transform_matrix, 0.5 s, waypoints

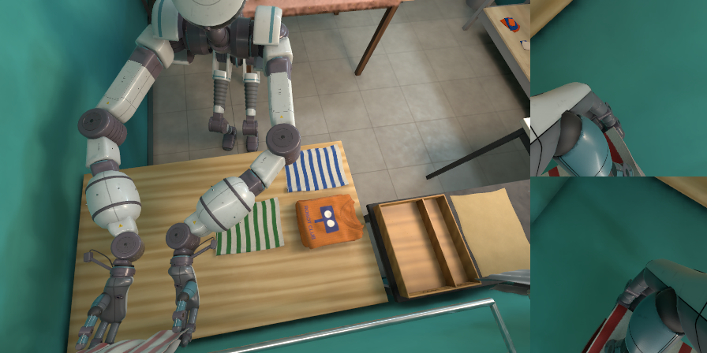R 1189 -164 1117, 70 7 71, 70 6 -71, 34, tips 21 31 153, 30 85 155, 6 86 154. L 1139 51 1111, 70 11 71, -70 -11 71, 35, tips 21 -30 153, 30 -86 154, 6 -86 155. Base. Camera 955 229 1814, -33 0 -94, -8 100 3
right matrix: 0.093 0.704 0.704 1.189 -0.996 0.061 0.071 -0.164 0.007 -0.708 0.706 1.117; gripper: 0.034; thumb: 0.021 0.031 0.153; index: 0.030 0.085 0.155; middle: 0.006 0.086 0.154
left matrix: -0.156 -0.700 0.697 1.139 0.988 -0.111 0.110 0.051 0.000 0.706 0.708 1.111; gripper: 0.035; thumb: 0.021 -0.030 0.153; index: 0.030 -0.086 0.154; middle: 0.006 -0.086 0.155
base: 0.000 0.000 0.000

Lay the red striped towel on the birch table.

right matrix: 0.093 0.704 0.704 1.190 -0.996 0.061 0.071 -0.163 0.007 -0.708 0.706 1.111; gripper: 0.018; thumb: 0.021 0.037 0.153; index: 0.030 0.074 0.155; middle: 0.006 0.076 0.154
left matrix: -0.156 -0.699 0.697 1.141 0.988 -0.111 0.110 0.051 0.000 0.706 0.708 1.105; gripper: 0.019; thumb: 0.021 -0.039 0.153; index: 0.030 -0.079 0.154; middle: 0.006 -0.076 0.155
